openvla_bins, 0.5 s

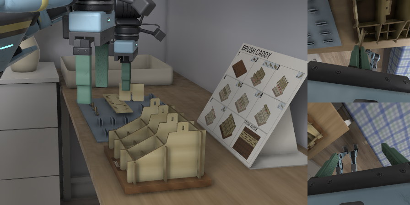R -96 -25 749, -2 97 25, -10 24 -96, 110. L -71 -44 1216, -2 97 26, -8 26 -96, 3. Base. Camera 1200, 2 -97 -24

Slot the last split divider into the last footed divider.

128 128 128 128 128 128 255 126 157 103 128 71 113 0 128 128 128
